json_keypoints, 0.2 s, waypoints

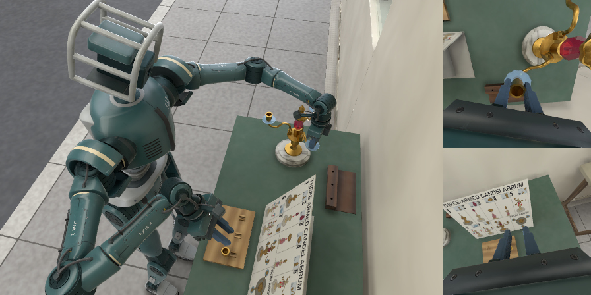R 441 -219 373, 59 9 -80, 14 -99 -2, 25. L 566 348 212, -2 4 -100, 11 99 3, 27. Base. Camera 615 -630 1254, -27 60 -76, 92 39 -2
{"right": {"points": [369.7, -230.5, 469.7, 437.4, -197.0, 373.8, 443.6, -241.3, 373.1]}, "left": {"points": [569.0, 343.8, 332.4, 569.0, 371.4, 213.2, 563.9, 324.7, 211.7]}, "base": [0.0, 0.0, 0.000]}

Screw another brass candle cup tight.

{"right": {"points": [369.9, -230.6, 469.6, 437.6, -197.1, 373.7, 443.7, -241.4, 373.0]}, "left": {"points": [568.3, 343.8, 332.4, 563.5, 376.0, 213.3, 570.0, 318.4, 211.6]}, "base": [-0.2, -0.2, 0.000]}
